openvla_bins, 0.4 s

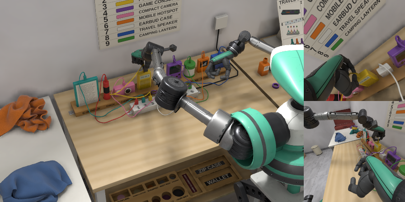R 281 -89 1810, -7 100 -5, -100 -7 7, 10, tips 18 29 107, 18 65 108, 7 44 74, -10 41 66, -21 39 59. L -43 -150 1930, -12 70 71, 40 69 -61, 0, tips 17 -36 106, 19 -53 108, 6 -45 63, -10 -43 56, -22 -42 51. Base. Camera 1324, 1 -74 -67

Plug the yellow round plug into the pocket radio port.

128 128 128 128 128 128 28 128 128 128 128 128 128 128 128 128 128 128 128 128 128 128 128 122 123 128 128 128 3 127 141 133 125 112 133 128 127 134 128 129 131 128 130 132 128 128 128
